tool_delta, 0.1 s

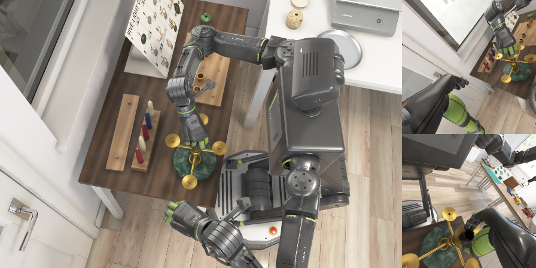R 46 1215 524, -1 100 1, 48 2 -88, 26, tips 15 26 125, 24 66 125, 7 68 126, -10 40 66, -21 39 60. L 23 1049 209, 0 100 0, 76 0 -65, 96, tips 15 12 123, 21 -106 124, 4 -106 125, -13 -107 122, -28 -104 102. Base. Camera 1448, 4 91 41, 100 -5 0

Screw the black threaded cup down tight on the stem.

R499501500499500553482t502516495i499492498m499490496r500500497l500500497 L500500500 B500500500
